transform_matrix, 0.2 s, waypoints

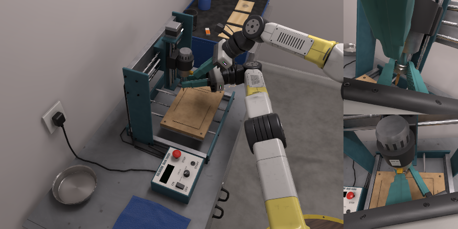R 799 86 257, 32 58 -75, 87 -49 -1, 0. L 831 123 204, 30 95 -10, 95 -30 0, 26. Camera 87 474 915, 63 -25 -74, -37 -93 1
right matrix: 0.374 0.869 0.323 0.799 0.649 -0.494 0.579 0.086 0.663 -0.007 -0.749 0.257; gripper: 0.000
left matrix: 0.032 0.954 0.298 0.831 0.100 -0.300 0.949 0.123 0.994 0.000 -0.105 0.204; gripper: 0.026

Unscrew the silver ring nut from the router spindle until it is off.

right matrix: 0.371 0.869 0.328 0.800 0.645 -0.495 0.582 0.088 0.668 -0.004 -0.744 0.258
left matrix: 0.034 0.948 0.317 0.832 0.098 -0.319 0.943 0.123 0.995 -0.001 -0.104 0.204; gripper: 0.016
